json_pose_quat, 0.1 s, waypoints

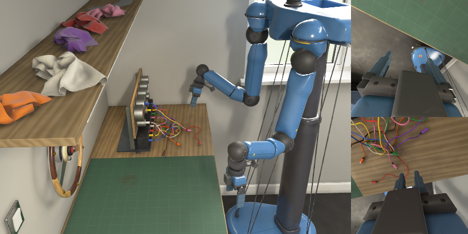R 362 -432 1007, 24 -8 -97, -33 -94 0, 27. L 440 386 982, 0 0 -100, 0 -100 0, 94. Base. Camera 927 1392 1958, -21 -85 -48, -97 26 -3
{"right": {"position": [0.362, -0.432, 1.007], "rotation": [0.021, 0.978, -0.166, 0.127], "gripper": 0.027}, "left": {"position": [0.440, 0.386, 0.982], "rotation": [0.000, -1.000, 0.000, 0.000], "gripper": 0.094}, "base": [0.000, 0.000, 0.000]}

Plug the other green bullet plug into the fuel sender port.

{"right": {"position": [0.373, -0.416, 1.000], "rotation": [0.044, 0.931, -0.342, 0.118]}, "left": {"position": [0.439, 0.386, 0.982]}}
